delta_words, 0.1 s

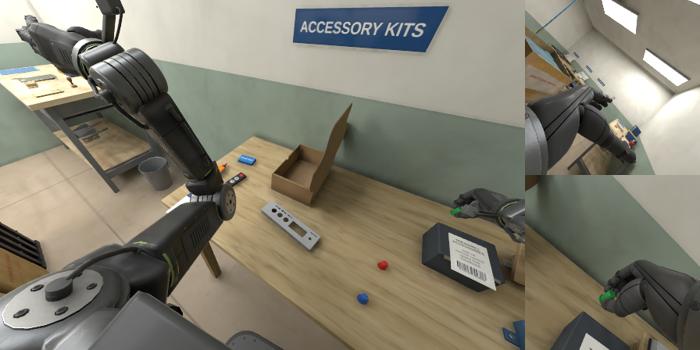R 520 378 278, 13 95 28, 52 -31 80, 10, tips 13 27 104, 20 50 105, 5 50 105, -8 35 49, -18 34 44. L -337 19 403, -36 -14 92, 91 17 38, 81, tips 13 10 103, 18 -89 104, 3 -89 105, -11 -90 102, -24 -88 86. Base. Head 24 42. Camera 1312, 0 67 74, 100 0 0

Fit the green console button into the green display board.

R right 3 up 1 near 6 tipaway 0 close 10t501507498i499497499m500496499r500500500l500500500 L right 4 up 5 near 9 tipaway 0 B467470454
